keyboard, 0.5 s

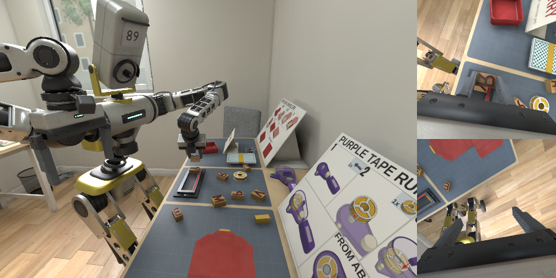R -270 175 367, 0 100 0, -40 0 -91, 110. L -73 351 787, 5 86 50, 100 0 -9, 41. Base. Camera 437, -1 33 94, 100 4 0

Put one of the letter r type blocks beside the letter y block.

L> a10 f29 s43 e2 x11
